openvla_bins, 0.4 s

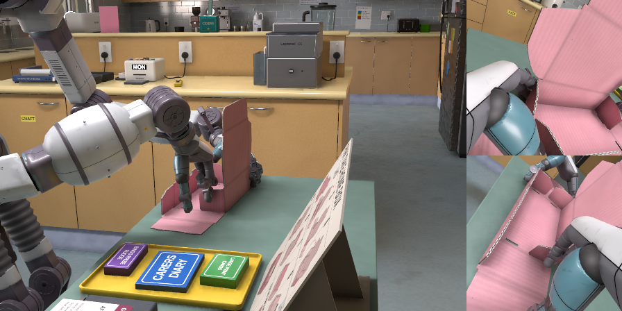R -80 102 1293, 12 98 13, 46 -17 87, 48, tips 21 8 153, 21 97 155, 8 54 93. L -19 60 1547, -26 74 -63, -94 -6 32, 119, tips 19 19 148, 30 -136 147, 7 -136 153. Base. Camera 1269, -2 -97 -26

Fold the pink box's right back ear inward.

151 121 149 114 120 110 122 128 128 128 128 135 127 128 128 128 128 128 128 128 128 128 255 130 123 129 128 123 126 128 126 128 128 128 128
